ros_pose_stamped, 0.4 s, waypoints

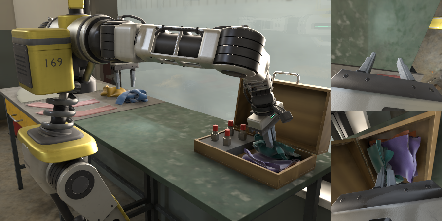R 460 -390 840, 38 0 -92, -92 1 -38, 5. L 350 269 931, 0 0 -100, -100 8 0, 60. Base. Camera -343 -896 1207, 59 76 -28, 78 -62 -1
right_pose: {position: {x: 0.4597, y: -0.3904, z: 0.8404}, orientation: {x: -0.690, y: 0.697, z: -0.138, w: 0.137}}
right_gripper: {position: 0.0047}
left_pose: {position: {x: 0.3505, y: 0.2687, z: 0.9314}, orientation: {x: 0.680, y: -0.734, z: 0.001, w: 0.002}}
left_gripper: {position: 0.0597}
base: {forward: 0.0000, left: 0.0000, turn_left: 0.000}

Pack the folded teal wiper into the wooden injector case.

right_pose: {position: {x: 0.4356, y: -0.3904, z: 0.8223}, orientation: {x: -0.688, y: 0.695, z: -0.148, w: 0.148}}
right_gripper: {position: 0.0038}
left_pose: {position: {x: 0.3502, y: 0.2690, z: 0.9315}, orientation: {x: 0.680, y: -0.734, z: 0.001, w: 0.002}}
base: {forward: -0.0005, left: -0.0001, turn_left: 0.000}
